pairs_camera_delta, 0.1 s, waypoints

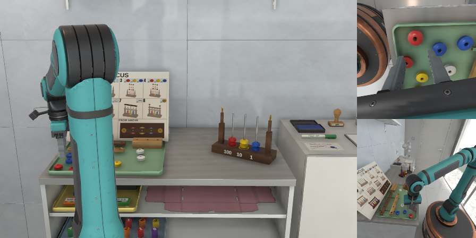R -397 112 1359, 1 95 31, -19 -30 94, 38. Camera 599, 0 -95 -31

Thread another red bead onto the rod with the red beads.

position x=-23 y=+21 z=+4 rotation rx=-0.2 ry=+0.1 rz=+0.7
